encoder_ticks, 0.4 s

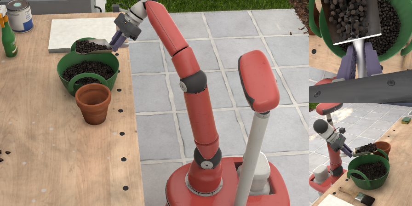R joints 14 10 -48 49 51 108 -63, 429 -217 1044, 60 23 -76, 41 -91 5, 17. Torso joints 187. Camera 433 1193 2030, -9 -73 -67, -99 10 2
2211,2163,1507,2608,2624,3274,1335,17,187

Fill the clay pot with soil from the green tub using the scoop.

2113,2084,1558,2686,2542,3249,1322,0,187
